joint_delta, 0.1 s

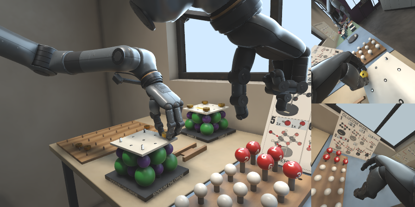R joints 47 111 -71 133 46 -48 86, 502 -400 244, 0 0 -100, 92 -40 0, 40, tips 17 8 124, 27 84 125, 6 44 75, -13 40 67. L joints 56 26 -65 90 72 -55 -19, 528 -113 127, 1 0 -100, -9 100 0, 18, tips 17 -31 123, 25 -66 124, 6 -64 124, -14 -42 56. Torso joints 735. Base. Camera 174 -570 329, 57 80 -20, 80 -59 -8

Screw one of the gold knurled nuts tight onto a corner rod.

R500499500500501499499499t500500500i500500500m500500500r500500500 L558440525356700388150485t501488496i499509498m500506498r500500500 B500500500
